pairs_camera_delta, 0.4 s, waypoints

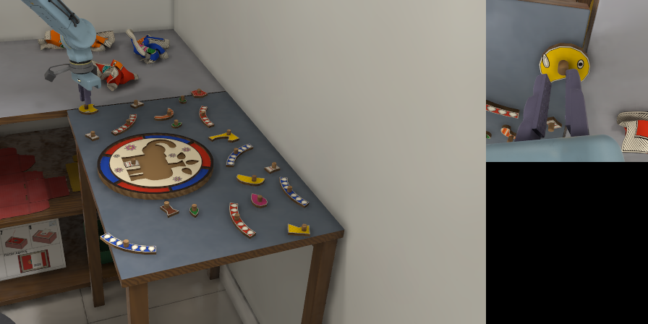R -477 -194 1745, -6 85 52, -66 -42 62, 18. Base. Camera 831, 6 -85 -53

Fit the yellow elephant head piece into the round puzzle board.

position x=-2 y=+15 z=+12 rotation rx=+0.7 ry=-0.1 rz=+0.2
